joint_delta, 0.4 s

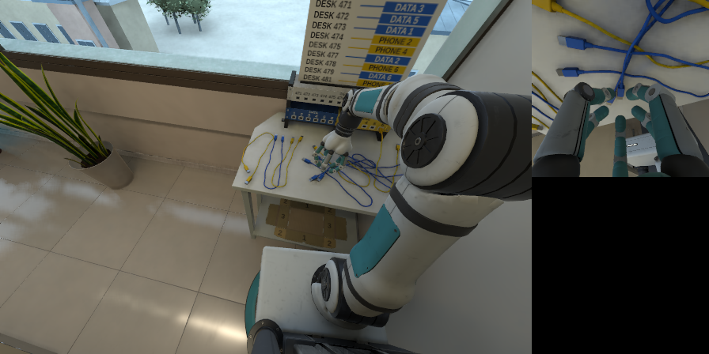R joints 4 11 110 6 71 169, 486 -5 68, -19 12 -97, -98 -8 18, 38, tips 0 -27 147, 26 -8 147, 16 22 147, -16 22 146, -26 -8 146. Torso joints 479. Base. Camera 14 193 616, 58 5 -81, 9 -100 0

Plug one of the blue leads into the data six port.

R519482536540461503500t500500500i500500500m500500500r500500500l500501500 B500500500
